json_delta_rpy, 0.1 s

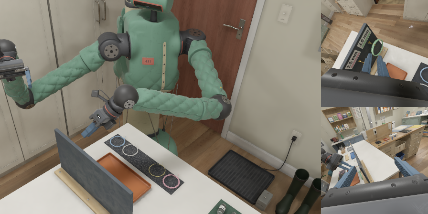R 584 -662 1183, 95 18 -24, 18 -98 -3, 110. L 726 -418 1048, 0 -69 -72, -68 54 -51, 16. Camera 1564 -424 1799, -76 25 -60, 26 96 8

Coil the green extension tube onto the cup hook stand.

{"right": {"position": {"x": 0.1, "y": 0.1, "z": 0.0}}, "left": {"position": {"x": -5.5, "y": 17.0, "z": 8.7}}}
